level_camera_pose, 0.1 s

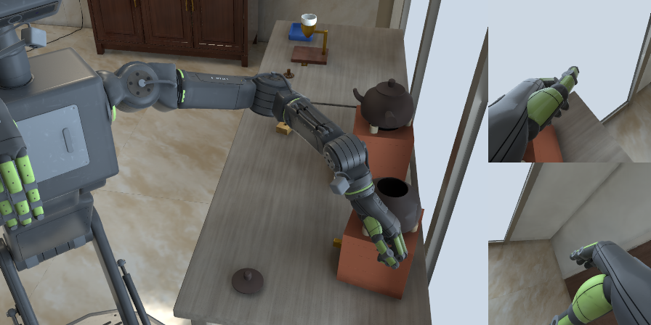R -309 480 558, 0 100 0, 56 0 -83, 96, tips 15 -12 123, 21 106 124, 4 106 125, -13 107 122, -28 104 102. L 243 810 719, -19 94 -27, -91 -7 41, 0, tips 65 -95 80, 23 -69 99, 4 -69 104, -12 -62 97, -32 -59 87. Base. Camera 984, 0 62 79, 100 0 0
R423620389500600500556500417096t500500500i500500500m500500500r500500500l500500500 L561703430481594473409493541000t500500500i500500500m500500500r500500500l500500500 B500500500

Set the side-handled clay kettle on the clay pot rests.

R423620390 L561703430481595474409493541000i500485506m501482507r499478510l501488505
